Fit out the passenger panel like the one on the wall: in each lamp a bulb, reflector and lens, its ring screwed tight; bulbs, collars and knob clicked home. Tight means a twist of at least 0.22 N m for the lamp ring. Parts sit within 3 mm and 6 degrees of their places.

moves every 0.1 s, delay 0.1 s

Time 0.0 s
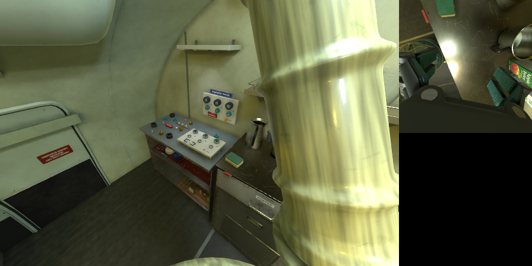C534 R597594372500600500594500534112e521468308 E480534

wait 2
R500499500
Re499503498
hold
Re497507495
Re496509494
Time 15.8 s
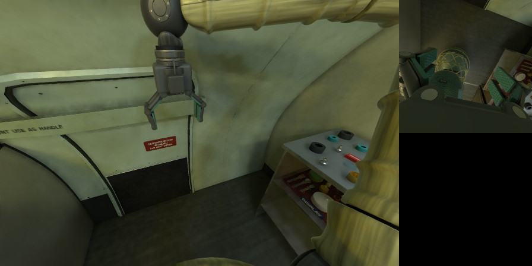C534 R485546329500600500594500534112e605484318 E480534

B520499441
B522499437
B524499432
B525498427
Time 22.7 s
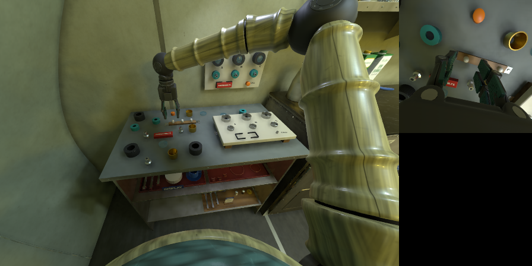C540 R464592395501600499599500515051e568502344 E492540

R500500500
hold
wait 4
R501504500500500500478
R501508500
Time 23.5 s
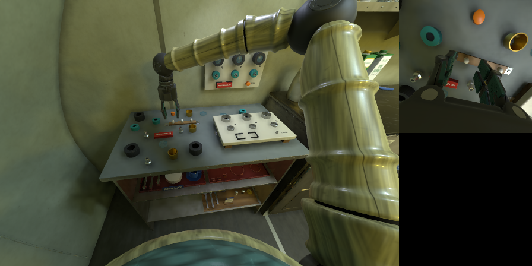C540 R464592395500600500599500515051e568502344 E492540

R501514500
R501516500e501507505
R501514500
R500510500
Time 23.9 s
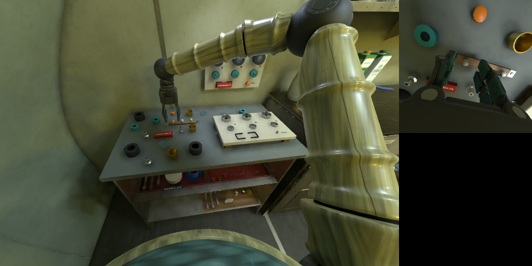C540 R465598395500600500599500515043e568504346 E492540

R500505499
hold
R500500500
R500500500500500500471
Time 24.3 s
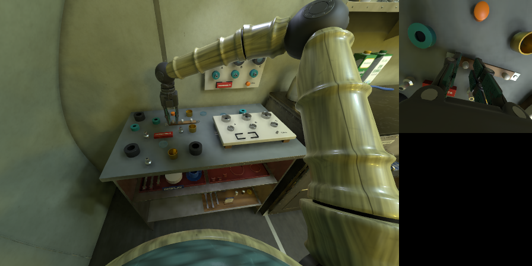C540 R465600395500600500599500515029e568505346 E492540

hold
hold
hold
hold
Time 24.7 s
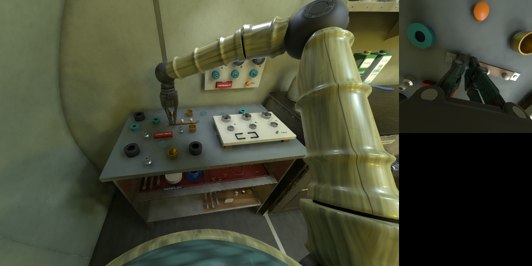C540 R465601395500600500599500515008e568505346 E492540

hold
R500493500
R500484500
R502475499e506492494
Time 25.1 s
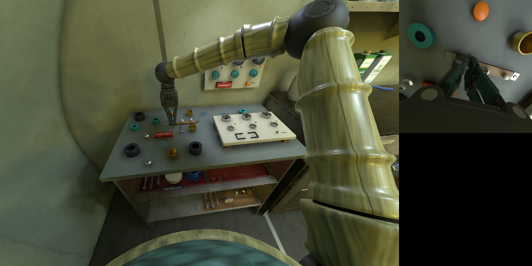C540 R465600395500600500599500515008e568504345 E492540

R507471499e510491492
R514471499e515490490
R520473498e520491489
R527478498500500500500e527492489
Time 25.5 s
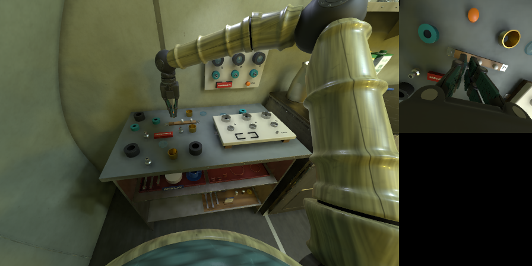C540 R468588395500600500599500515008e572500342 E492540

R534483498e532493488
R542487497e538496486
R547491496e542499485
R550495496e544501484
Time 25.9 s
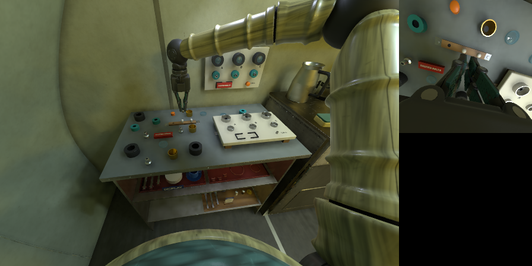C540 R485580394500600500599500515008e591497335 E492540

R552498496e544502483
R552501496e545505483
R552503496e544508483
R552505496e543510481
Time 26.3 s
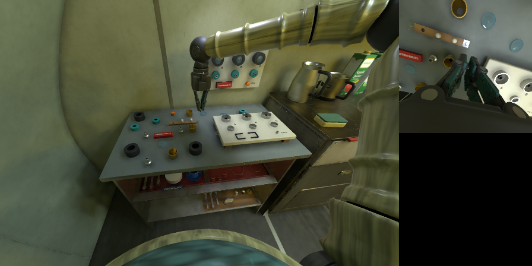C540 R505579392499600500599500515008e605499329 E492540

R551506496e541511481
R546505496e536511482
R538504497e529510485
R526503498
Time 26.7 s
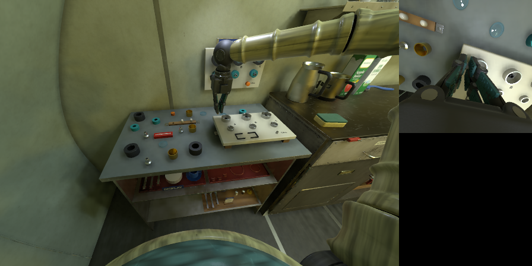C540 R526581391499600500599501515008e623504321 E492540

R516502499
R507501499
hold
R499499500
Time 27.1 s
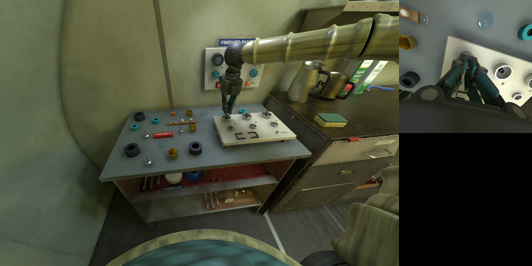C540 R535583390500600500599500515008e629506318 E492540

hold
hold
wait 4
R500504499
R500508498
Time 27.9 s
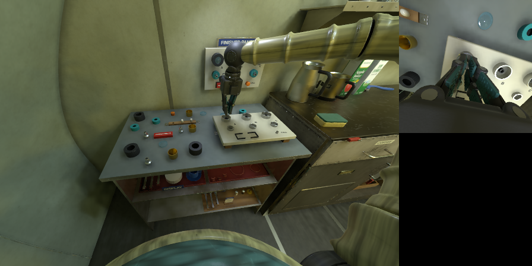C540 R535582390500600500599500515008e629506318 E492540

R500510499
R500509500
R500508500
R500506499
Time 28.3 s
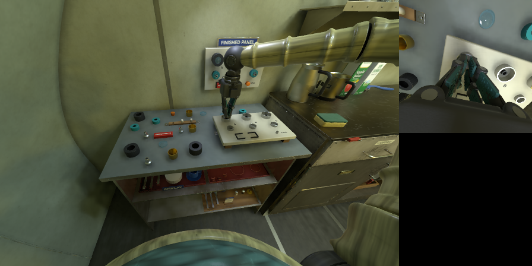C540 R535586390500600500599500515008e629506319 E492540

hold
hold
R500502499
R500501499
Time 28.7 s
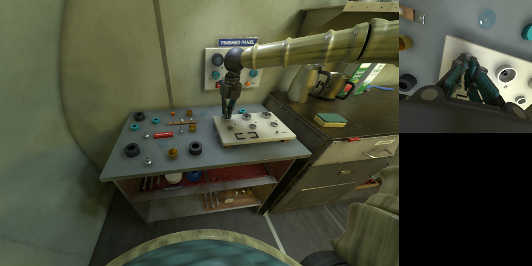C540 R535587390500600501599500515008e630506319 E492540

R501501499
R501499501
R500499501
hold
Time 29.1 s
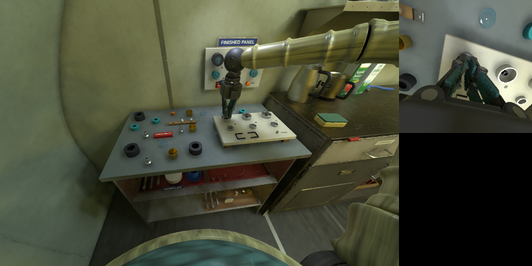C540 R535587390500600500599500515008e630507319 E492540

R499500502
R498499501
hold
R498499500
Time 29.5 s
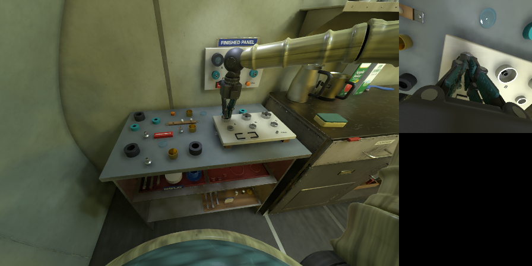C540 R535587390500600499599500515008e629506319 E492540

R499500499e503503501
hold
R500500499
R501500500
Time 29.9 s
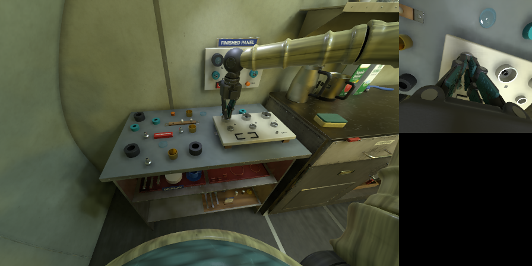C540 R535587389500600500599500515008e630507319 E492540

R500501500
R499502501
hold
hold
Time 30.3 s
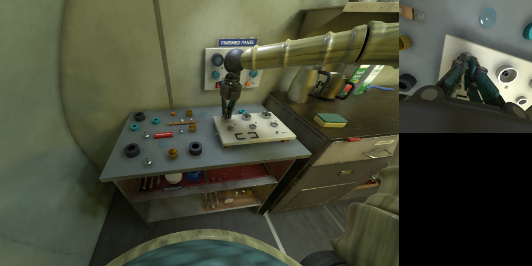C540 R535588390500600500599500515008e630508319 E492540

hold
R500503500
R500507500
R500509500
R499510500
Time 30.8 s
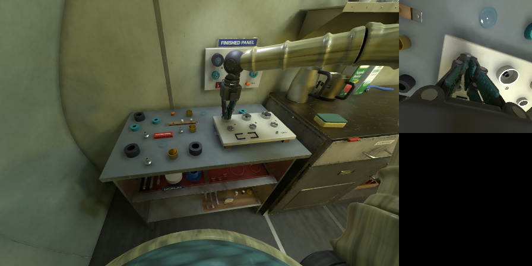C540 R535589390500600500599500515008e630508319 E492540

R499513500
R500516500
hold
hold
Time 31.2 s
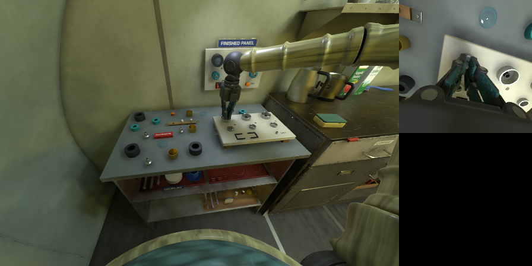C540 R535590390500600501599500515008e630508320 E492540

R500512500
R500507500
R500503500e501504501
R500499500
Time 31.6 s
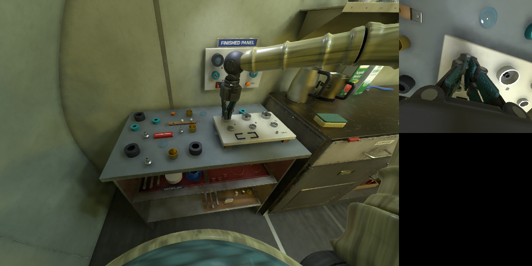C540 R535589390500600500599500515008e630507319 E492540

R499498500
hold
hold
R500498500500500500519
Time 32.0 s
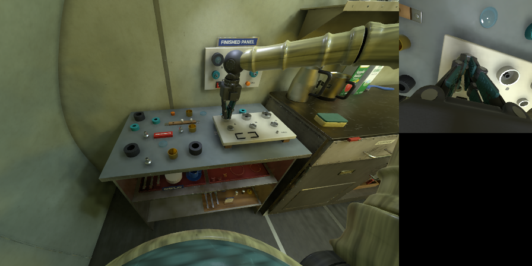C540 R535589390500600500599500515008e630508319 E492540

hold
hold
hold
hold
hold
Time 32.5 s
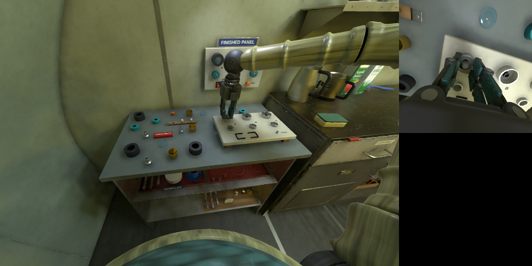C540 R535589390500600500599500515027e630508319 E492540

R499493500
R497486500500500500524
R490484500
R482487502
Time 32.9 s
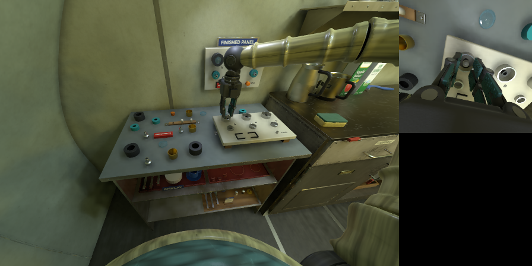C540 R534585390500600500599500515033e629506319 E492540

R469492504e477492513
R458497505e469493519
R451504506e462493522
R449508507e459494523
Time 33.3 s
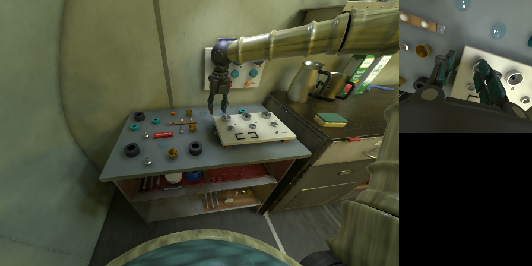C540 R520582392500600499599500515051e619503324 E492540

R449510506e458496523
R449511506e457498521
R449512506e457500520
R450512506e458502519
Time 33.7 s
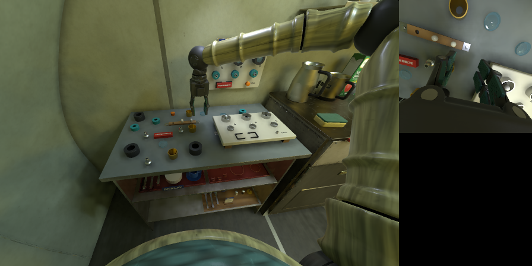C540 R498587394501600499599499515051e601501334 E492540

R456511506e462503516
R463509505e468504513
R474506503
R484504502
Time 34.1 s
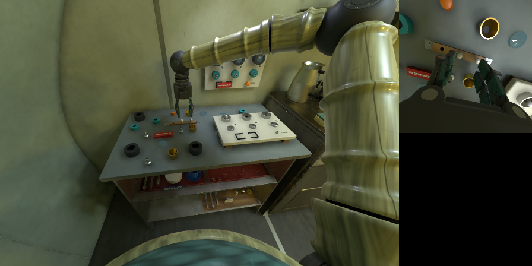C540 R479591397501600499599500515051e581502341 E492540

R493502501
R498500500
hold
hold
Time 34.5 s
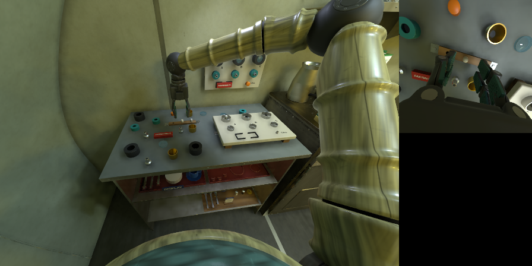C540 R477592397500600499599500515051e579502342 E492540

hold
hold
R500500500
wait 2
R500504500500500500478
R500509501
R499515501
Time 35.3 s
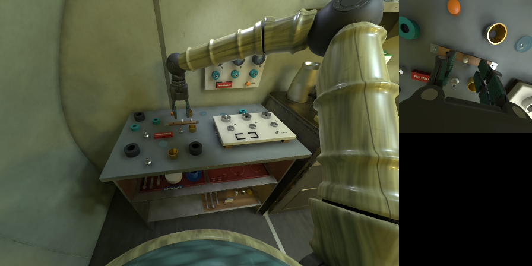C540 R477594397500600500599500515037e579503343 E492540

R499517500
R499514500e501507505
R500510500
hold
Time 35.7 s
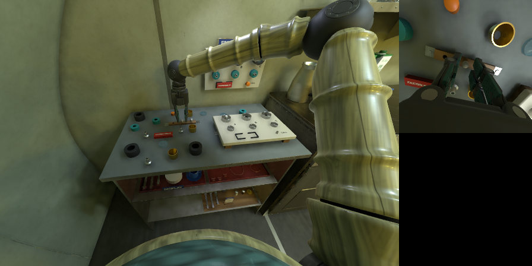C540 R477600397500600500599500515029e579505344 E492540

R500502499
hold
R500500500500500500471
hold
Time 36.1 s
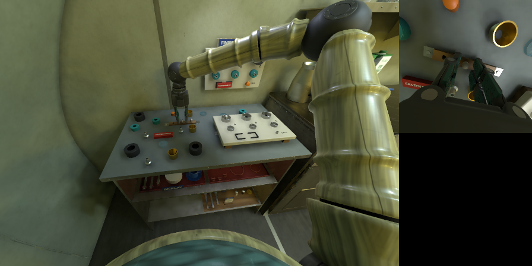C540 R477601397500600500599500515029e579506345 E492540

hold
hold
hold
hold
hold
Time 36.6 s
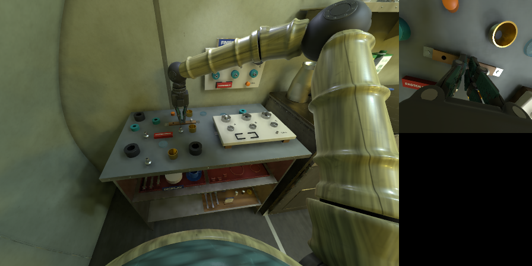C540 R477601397500600500599500515008e579506345 E492540

hold
R500492500
R500483500
R502472499
R504466499e507490490
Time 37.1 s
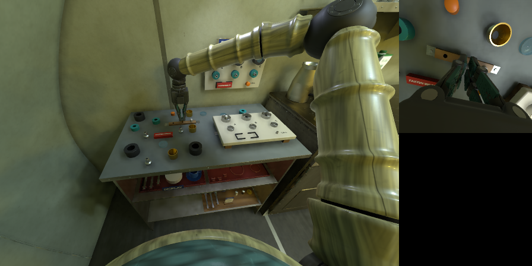C540 R478594397500600500599500515008e580503342 E492540

R509463499e512490489
R514466499e514490489
R519470499e517491488
R523475499e521493488
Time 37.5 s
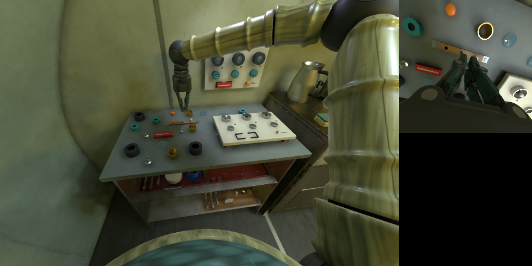C540 R483579397500600500599500515008e586498338 E492540

R529480499e525495487
R534484499e529497486
R539489498e533500486
R544492498e536502485
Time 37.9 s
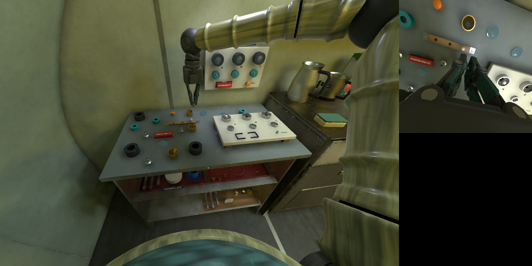C540 R498572396500600500599500515008e598497332 E492540

R549498498e540505484
R552502498e542508483
R553505498e542511482
R553508497e541513482
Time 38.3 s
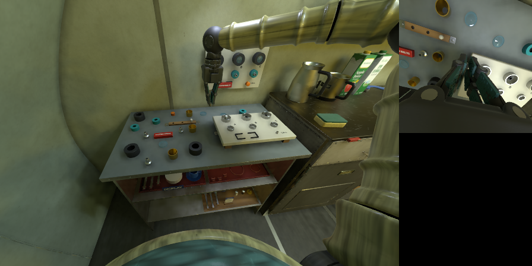C540 R517572396499600500599501515008e612499326 E492540

R553510497e540515481
R553511498e539516481
R553514498e538518481
R552513498e536519480
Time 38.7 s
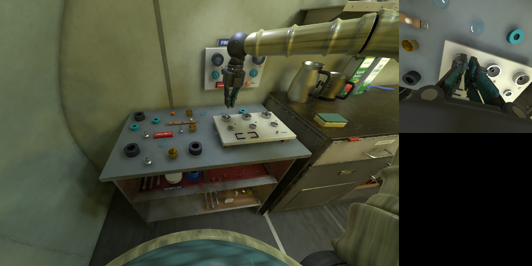C540 R543578395499600500599501515008e634508316 E492540

R546512497e531518481
R539510498e526516484
R527507499
R517504499
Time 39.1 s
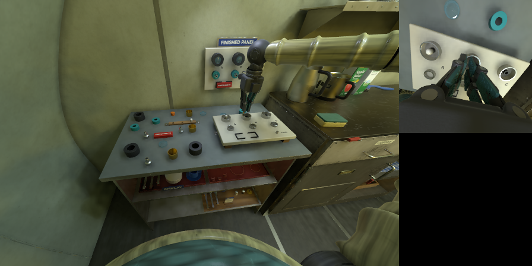C540 R560582394499600500599501515008e645515309 E492540

R507501500
R502500500
hold
hold
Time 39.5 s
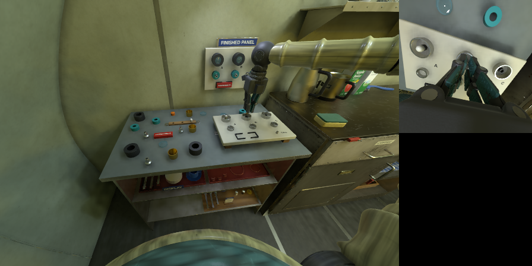C540 R562583394500600499599500515008e646516308 E492540

hold
hold
R498499500
hold
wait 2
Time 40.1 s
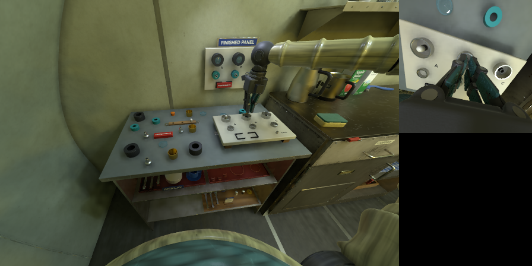C540 R562582394500600500599500515008e646515308 E492540

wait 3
R500504499
R500508498
R500510499
R499508500
R499506500
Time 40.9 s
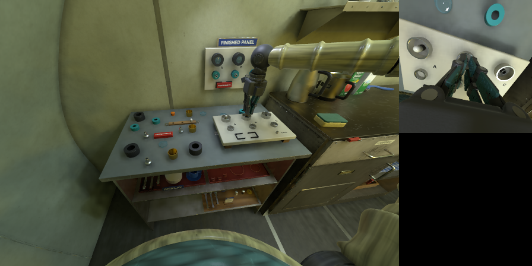C540 R562585394500600499599500515008e646516308 E492540

R499505499
hold
hold
hold
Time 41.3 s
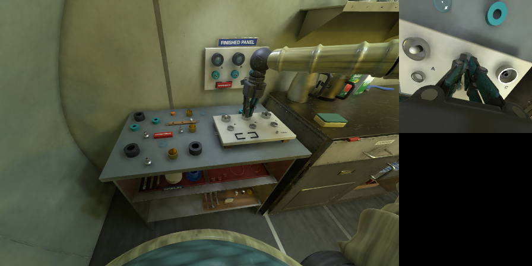C540 R562588394500600500599500515008e646517309 E492540

R499503500
R499507500
R500509500
R500510500e503507502
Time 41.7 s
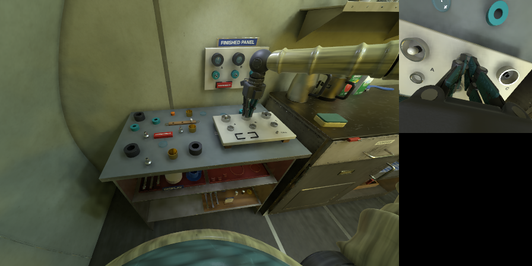C540 R562589394500600500599500515008e646517309 E492540

R500513500
R500516500
R500517500
hold
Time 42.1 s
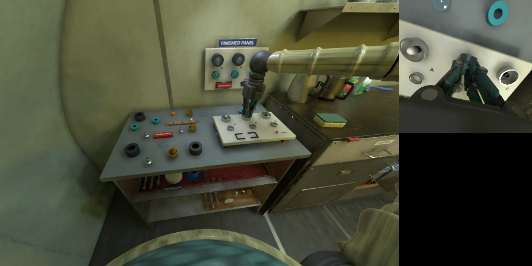C540 R562589394500600501599500515007e647518310 E492540

hold
R500511500
R500507500
R499503500
R499499500
R499498500
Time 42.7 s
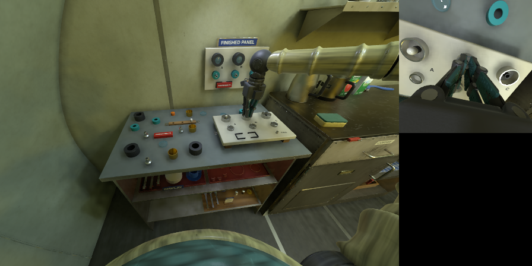C540 R562589394500600500599500515007e647517309 E492540

hold
hold
R499498500500500500519
hold
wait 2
